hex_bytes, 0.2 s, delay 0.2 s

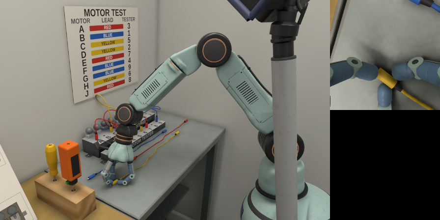R -161 583 755, -20 94 -28, 56 35 75, 19, tips 0 -18 133, 16 9 133, -15 8 133. Base. Camera 587, 1 37 93, 100 -3 0

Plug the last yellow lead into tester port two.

800800800800800800E868008008007F47FC8018107F7801800800800
